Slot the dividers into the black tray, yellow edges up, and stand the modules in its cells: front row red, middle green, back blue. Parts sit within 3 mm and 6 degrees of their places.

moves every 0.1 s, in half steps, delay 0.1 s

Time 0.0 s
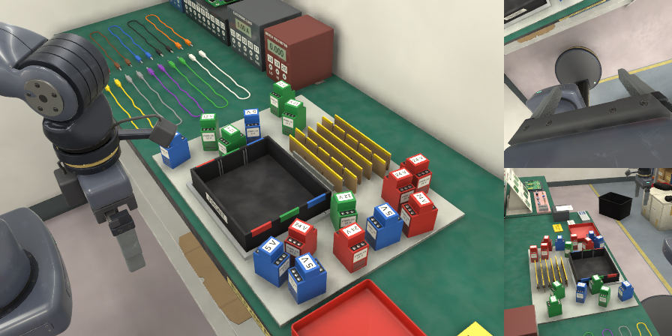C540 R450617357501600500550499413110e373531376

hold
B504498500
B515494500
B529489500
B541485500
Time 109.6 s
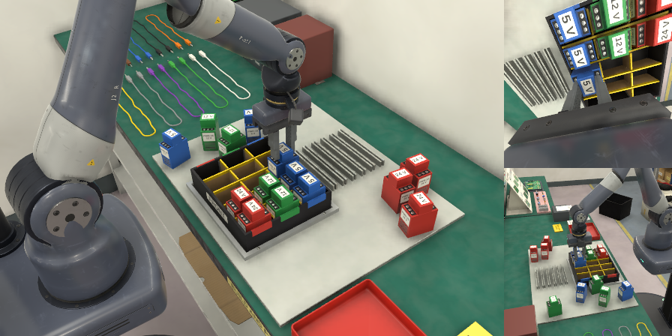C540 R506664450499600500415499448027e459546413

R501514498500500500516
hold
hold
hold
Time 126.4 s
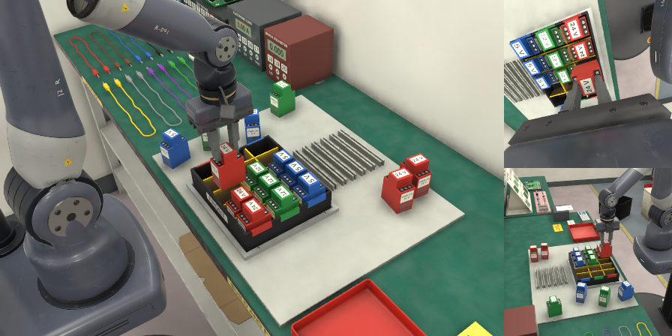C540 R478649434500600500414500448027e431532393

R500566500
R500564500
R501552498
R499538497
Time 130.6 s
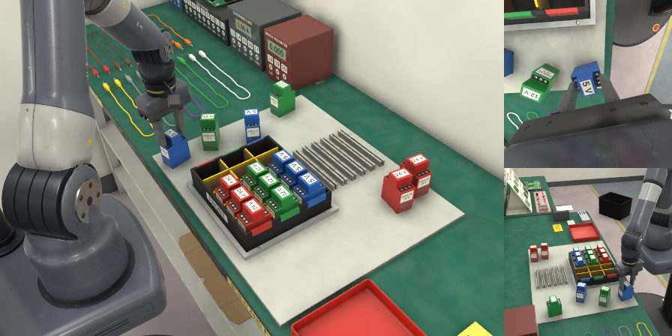C540 R443669477500600501429500430042e430544427

R501500498500500500460
R501498498500500500467
hold
hold
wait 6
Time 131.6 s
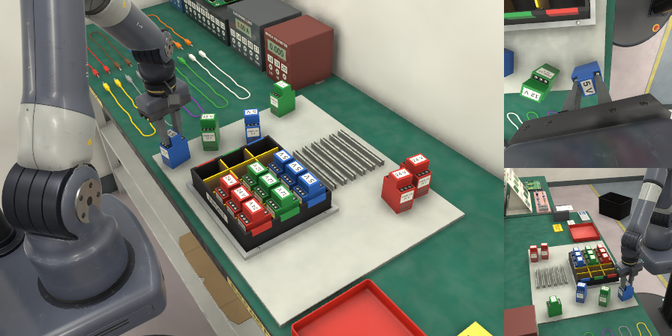C540 R443669477500600500429500430027e430544427

R499482497
R499462497
R501432498501502498500
R508408496
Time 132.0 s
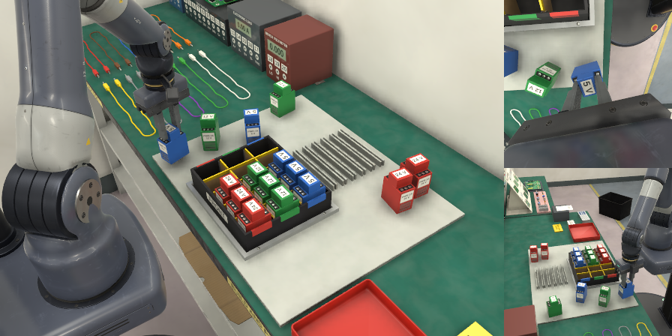C540 R443661477500600501428501430027e429540421

R533404488500504500500
R565418479499508502500
R593446473499510502500
R611474468500512500500
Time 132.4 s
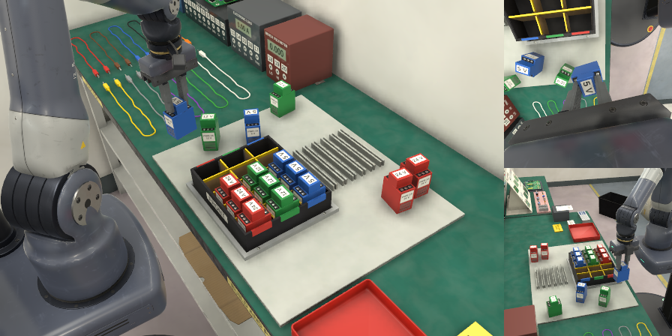C540 R453645474500600501426500433027e429536411

R621490463501514498500
R623496464501514498500
R623500462501514498500
R617502464498512499500
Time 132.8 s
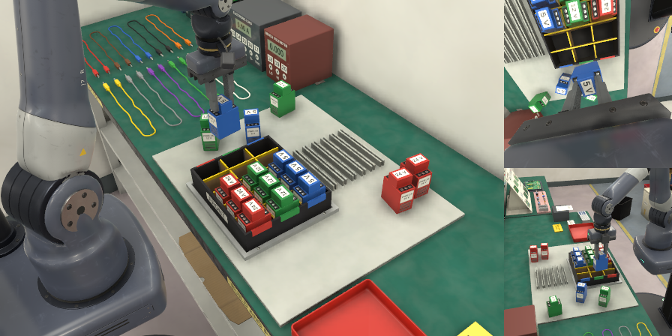C540 R482642465500600501418501442027e439537409

R598504470498510499500
R572506477501508498500
R543508484501506498500
R521508492
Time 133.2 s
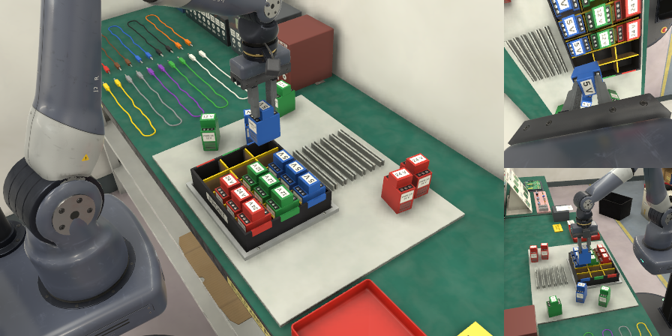C540 R499644460500600501415501447027e447540410

R509506497
hold
hold
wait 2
R498508499
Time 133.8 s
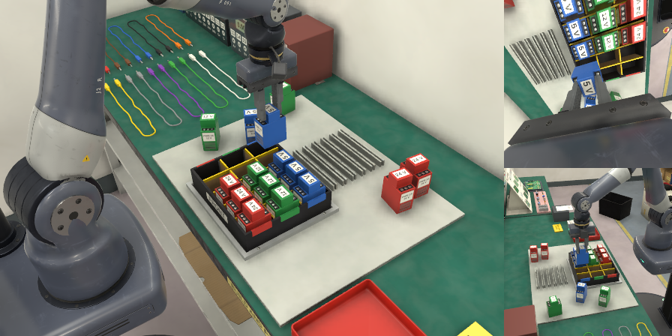C540 R500645460500600501415501448027e448541410

R500522500497502501500
R501544498
R501560498500500500500
R499566497
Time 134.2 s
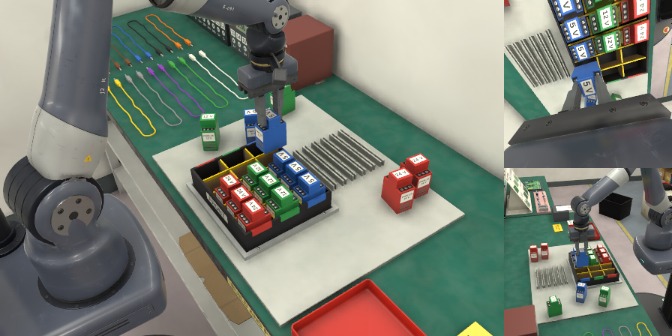C540 R500652460500600499414499448027e452544414

R499564497
R501552498
R499538497
R499522497
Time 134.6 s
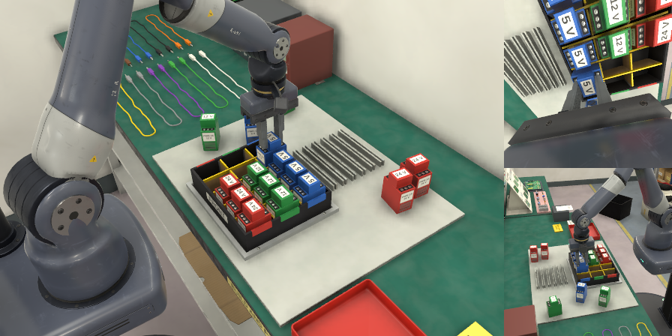C540 R501665460500600500414500448027e457548419

R499514497500500500516
hold
R500500500
hold
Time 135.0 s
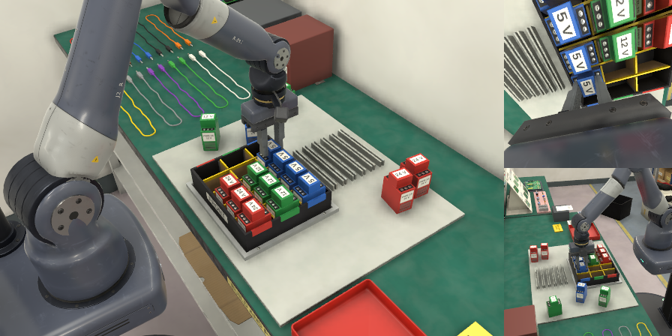C540 R500668460500600499414499448027e458549420

hold
R499498497
hold
hold
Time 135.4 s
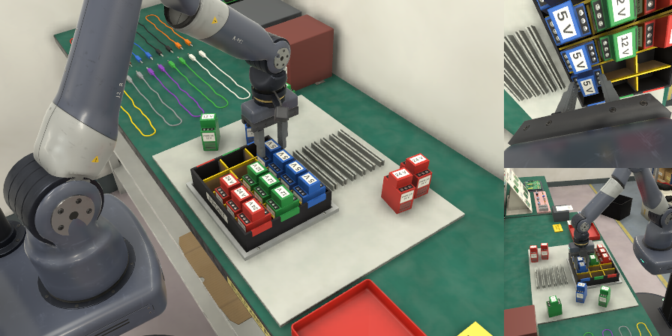C540 R500668460500600500414499448043e458549420

R501486498
R501472498
R498460499
R499454504
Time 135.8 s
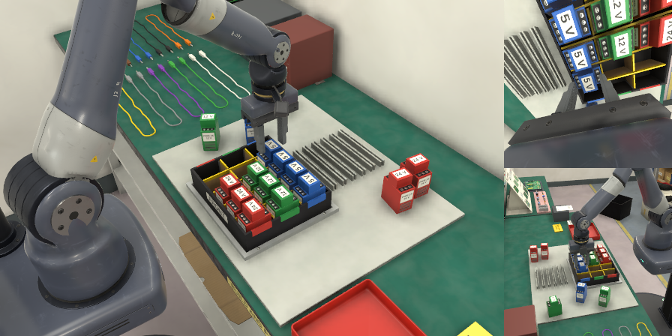C540 R500663460500600500414500448043e456547417

R504466527500498500500
R506484554500496500500
R509496583500496500500
R514498601501496498500
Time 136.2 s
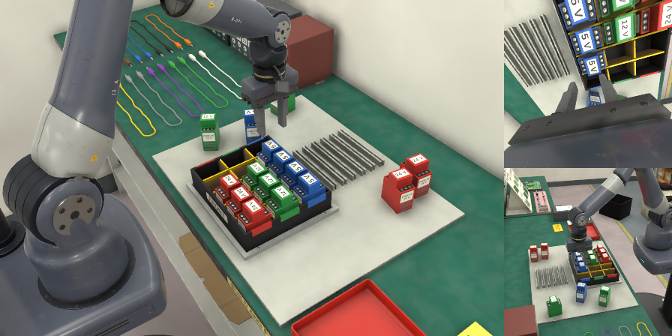C540 R502658472500600500416500446043e456549422

R515500605501496498500
R513500609502494501500
R513498609502494501500
R513498609503494499500
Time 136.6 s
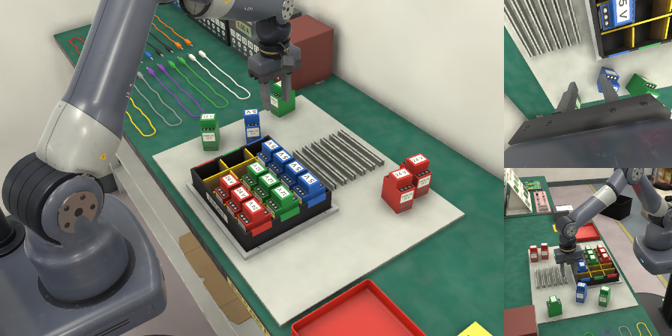C540 R505658496500600500418500443043e460561436

R514500607503494499500
R513500599
R510502581503496499500
R508504555
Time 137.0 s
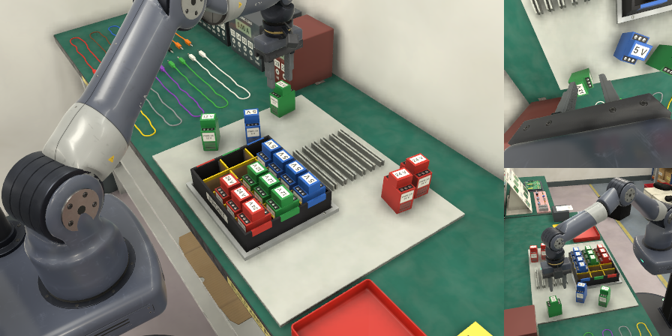C540 R508659518500600500420500440043e463579449

R504504533
R503506516500498500500
hold
hold
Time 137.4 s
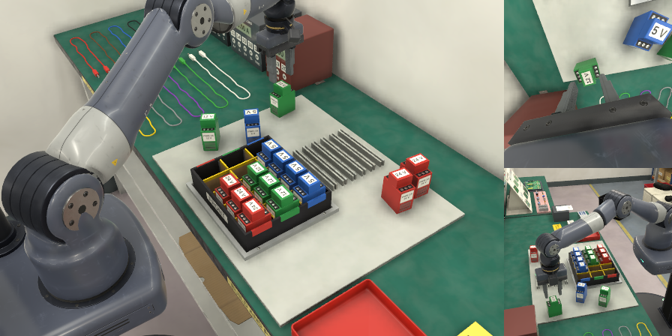C540 R509660523500600500421500439043e464586452

R499496497
hold
hold
R499508497502500501500
R499518497
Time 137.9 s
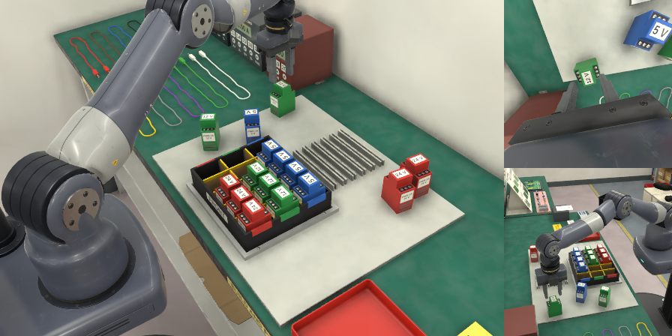C540 R509660523501600500421501439043e464586452

R499528496
R501532498
R501526498
R499518497
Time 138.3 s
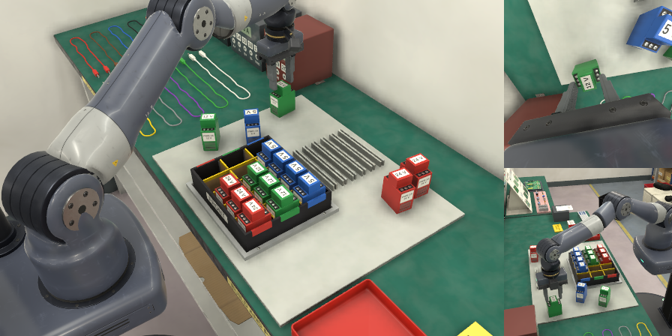C540 R509667523500600501421501439043e464589453

hold
R499500497
hold
R501498498501500498460
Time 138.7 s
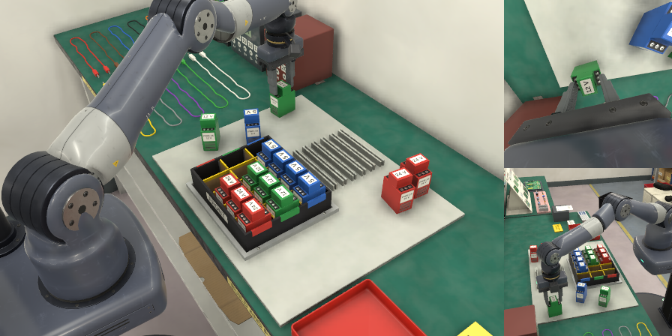C540 R509669523500600501421501439043e464589453

R499498497501500498460
R499498497500500500460
R501498498500500500467
hold
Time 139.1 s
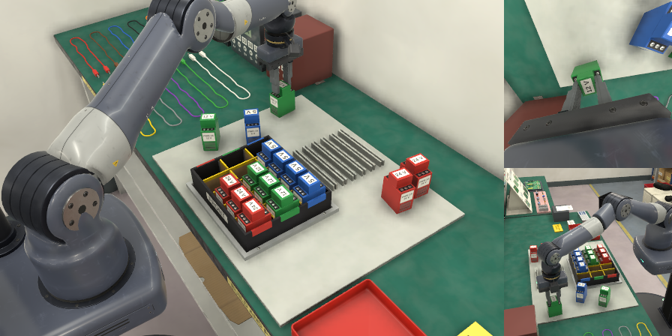C540 R509669523501600501421501439027e464589453

hold
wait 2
R499484497
R499466497
R499436497
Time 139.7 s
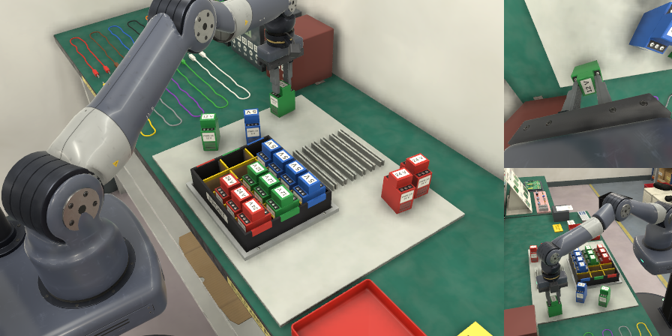C540 R509667523501600501421501439027e464587453

R499416496
R496406486502502501500
R492412472
R483436442500504500500
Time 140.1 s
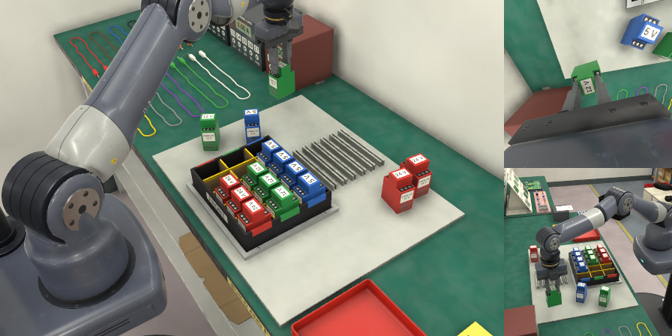C540 R509652522501600501420502440027e463581450

R474466416
R468482397500504500500
R465492386499504502500
R464496383499504502500
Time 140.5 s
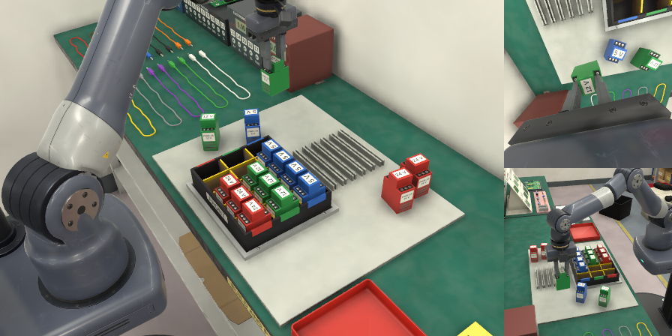C540 R502643502501600502418502442027e455556433

R464498383497506501500
R464498383497506501500
R463500385500504500500
R465500386500504500500
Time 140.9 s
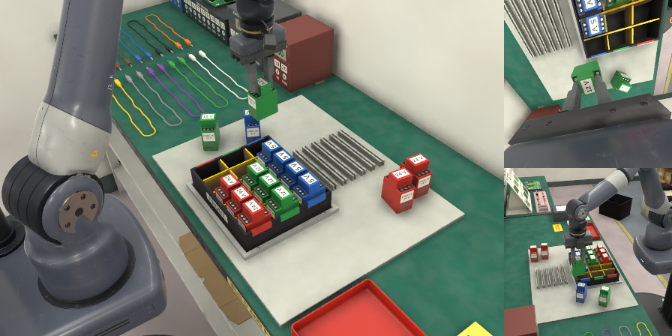C540 R495643477501600502416502445027e447542416

R466498390499504502500
R471500407497504501500
R478504430
R487508456
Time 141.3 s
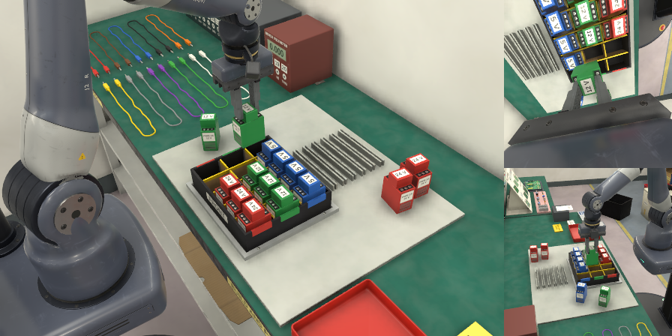C540 R488643456501600501415501448027e439536404

R493508477500502500500
R497504491
hold
R501500498
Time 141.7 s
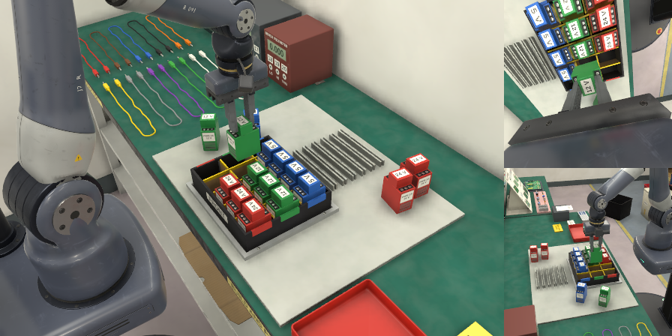C540 R486645451501600501414501449027e439535402

hold
hold
hold
R500508500
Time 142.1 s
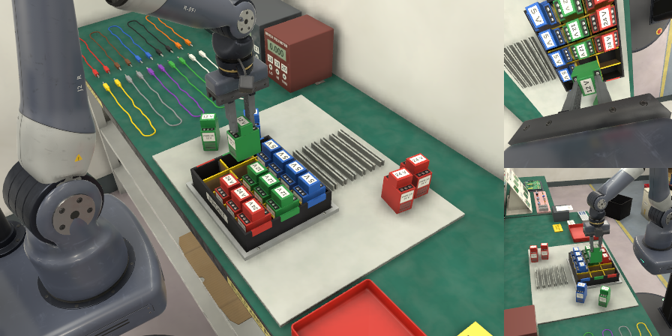C540 R486645451501600501414501448027e439535402

R500522500497498501500
R500544500
R500560500
R501566498
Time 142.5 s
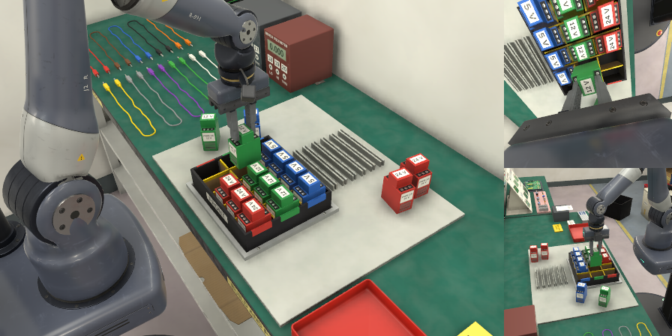C540 R486652452500600500415500448027e442537405

R501564498
R499552497
R499536497
R501522498
